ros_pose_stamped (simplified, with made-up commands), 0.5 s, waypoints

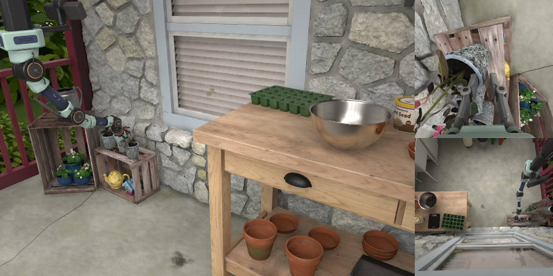R 524 194 422, 31 22 -92, -94 -5 -33, 24. Base. Camera -368 -1862 1378, 57 72 -39, 78 -63 -3
pose: {position: {x: 0.5235, y: 0.1941, z: 0.4225}, orientation: {x: -0.724, y: 0.661, z: -0.041, w: 0.191}}
gripper: {position: 0.0240}
base: {forward: 0.0000, left: 0.0000, turn_left: 0.000}

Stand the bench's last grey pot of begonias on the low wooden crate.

pose: {position: {x: 0.4990, y: 0.1852, z: 0.4535}, orientation: {x: -0.718, y: 0.647, z: -0.085, w: 0.241}}
